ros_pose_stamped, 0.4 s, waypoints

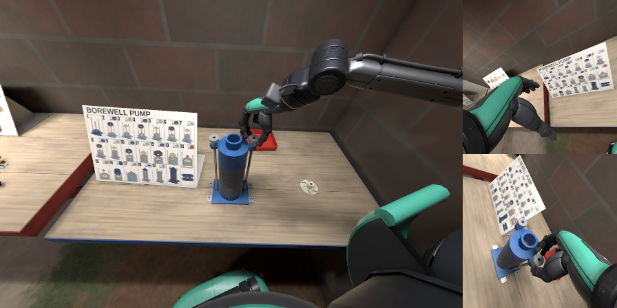R 409 -207 1037, -2 2 -100, 94 34 -2, 30, tips 15 25 125, 24 69 125, 6 69 125, -10 41 65, -22 39 60. L 425 247 1210, 0 0 -100, -100 0 0, 96, tips 15 12 123, 21 -106 124, 4 -106 125, -13 -107 122, -28 -104 102. Base. Head -20 40. Camera 128 -30 1307, 64 -26 -72, -34 -94 4
right_pose: {position: {x: 0.4089, y: -0.2065, z: 1.0369}, orientation: {x: -0.574, y: -0.819, z: 0.000, w: 0.015}}
right_gripper: {position: 0.0296}
right_thumb: {thumb_x: 0.0154, thumb_y: 0.0245, thumb_z: 0.1247}
right_index: {index_x: 0.0237, index_y: 0.0689, index_z: 0.1253}
right_middle: {middle_x: 0.0060, middle_y: 0.0694, middle_z: 0.1252}
right_ring: {ring_x: -0.0100, ring_y: 0.0405, ring_z: 0.0654}
right_little: {little_x: -0.0216, little_y: 0.0387, little_z: 0.0596}
left_pose: {position: {x: 0.4251, y: 0.2465, z: 1.2104}, orientation: {x: -0.707, y: 0.707, z: 0.000, w: 0.002}}
left_gripper: {position: 0.0960}
left_thumb: {thumb_x: 0.0151, thumb_y: 0.0120, thumb_z: 0.1231}
left_index: {index_x: 0.0211, index_y: -0.1057, index_z: 0.1242}
left_middle: {middle_x: 0.0040, middle_y: -0.1062, middle_z: 0.1253}
left_ring: {ring_x: -0.0125, ring_y: -0.1069, ring_z: 0.1215}
left_little: {little_x: -0.0281, little_y: -0.1044, little_z: 0.1022}
base: {forward: 0.0000, left: 0.0000, turn_left: 0.000}
head: {pan: -0.349, tilt: 0.699}

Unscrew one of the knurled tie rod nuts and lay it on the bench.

right_pose: {position: {x: 0.4103, y: -0.2077, z: 1.0370}, orientation: {x: -0.871, y: -0.492, z: 0.004, w: 0.007}}
right_gripper: {position: 0.0300}
right_thumb: {thumb_x: 0.0159, thumb_y: 0.0239, thumb_z: 0.1247}
right_index: {index_x: 0.0237, index_y: 0.0692, index_z: 0.1253}
right_middle: {middle_x: 0.0060, middle_y: 0.0695, middle_z: 0.1252}
right_ring: {ring_x: -0.0101, ring_y: 0.0403, ring_z: 0.0656}
right_little: {little_x: -0.0211, little_y: 0.0382, little_z: 0.0581}
left_pose: {position: {x: 0.4251, y: 0.2468, z: 1.2105}, orientation: {x: -0.707, y: 0.707, z: 0.000, w: 0.000}}
base: {forward: 0.0001, left: -0.0001, turn_left: 0.001}
head: {pan: -0.345, tilt: 0.696}
